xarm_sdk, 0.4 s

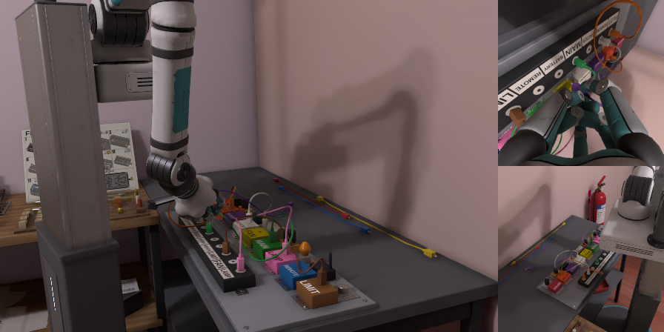R 191 -135 116, 60 51 -62, 76 -11 64, 15, tips 0 11 131, 12 -5 146, -14 -19 85, -9 10 146, 15 8 111. Base. Camera -326 -1103 445, 54 82 -19, 83 -56 -4
arm.set_servo_cartesian([190.6, -134.6, 115.6, 134.1, -26.8, 106.5])
arm.set_gripper_position(83)
arm.move_thumb(0.0, 11.1, 130.8)
arm.move_index(12.0, -5.1, 146.0)
arm.move_middle(-13.6, -18.6, 85.0)
arm.move_ring(-8.7, 9.7, 146.1)
arm.move_little(14.6, 7.8, 111.0)
base.move(0.0, 0.0, 0.0)

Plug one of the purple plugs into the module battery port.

arm.set_servo_cartesian([192.7, -134.3, 87.9, 134.4, -27.6, 106.2])
arm.set_gripper_position(66)
arm.move_thumb(0.0, 18.2, 122.5)
arm.move_index(3.5, -0.7, 140.4)
arm.move_middle(-12.6, -16.7, 92.7)
arm.move_ring(-0.8, 3.4, 141.0)
arm.move_little(19.5, 6.4, 102.5)
base.move(-0.1, 0.0, 0.0)
